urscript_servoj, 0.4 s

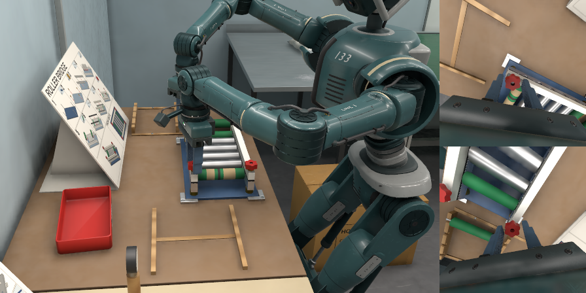R joints 116 30 -121 95 -69 72 103, 483 -146 92, 0 0 -100, 75 67 0, 39. L joints 90 35 -86 95 -90 94 -107, 484 143 92, 1 0 -100, 24 -97 0, 39. Torso joints 352. Base. Camera 557 1135 647, -12 -88 -45, -99 12 3
servoj([2.0166, 0.5314, -2.1166, 1.6610, -1.2020, 1.2490, 1.8055]) # right
rq_move(164) # right
servoj([1.5690, 0.6144, -1.4988, 1.6568, -1.5716, 1.6392, -1.8602]) # left
rq_move(164) # left
set_torso([0.352])
set_base([0.000, 0.000, 0.0000])

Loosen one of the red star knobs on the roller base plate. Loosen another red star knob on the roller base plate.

servoj([2.0824, 0.4974, -2.2117, 1.6637, -1.1297, 1.1809, 2.6024]) # right
rq_move(192) # right
servoj([1.5635, 0.6118, -1.4884, 1.6492, -1.5711, 1.6493, -2.6945]) # left
rq_move(192) # left
